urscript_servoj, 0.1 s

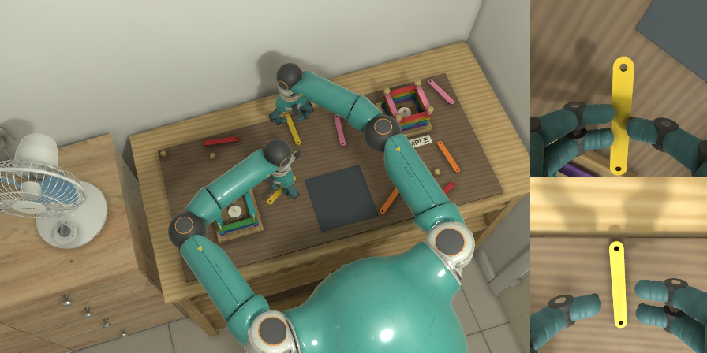R joints 116 33 -81 38 -84 88 -52, 684 -122 60, 1 0 -100, -14 -99 0, 27, tips 0 -23 130, 12 21 131, -12 22 131. L joints 111 41 -73 96 -89 90 -81, 490 11 60, 0 0 -100, -94 -34 0, 9, tips 0 15 129, 12 -11 131, -12 -11 131. Torso joints 385. Base. Camera -129 252 1585, 40 -13 -91, -44 -90 -7
servoj([2.0209, 0.5678, -1.4101, 0.6651, -1.4675, 1.5327, -0.9023]) # right
rq_move(200) # right
set_thumb([0.000, -0.023, 0.130]) # right
set_index([0.012, 0.021, 0.131]) # right
set_middle([-0.012, 0.022, 0.131]) # right
servoj([1.9384, 0.7135, -1.2689, 1.6715, -1.5617, 1.5771, -1.4140]) # left
rq_move(236) # left
set_thumb([0.000, 0.015, 0.129]) # left
set_index([0.012, -0.011, 0.131]) # left
set_middle([-0.012, -0.011, 0.131]) # left
set_torso([0.385])
set_base([0.000, 0.000, 0.0000])

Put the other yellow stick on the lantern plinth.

set_middle([-0.012, 0.021, 0.131]) # right
servoj([1.9886, 0.7943, -1.2173, 1.6994, -1.4860, 1.6445, -1.3326]) # left
rq_move(255) # left
set_thumb([0.000, 0.013, 0.128]) # left
set_index([0.012, -0.010, 0.130]) # left
set_middle([-0.012, -0.010, 0.130]) # left
set_base([0.000, 0.000, 0.0001])
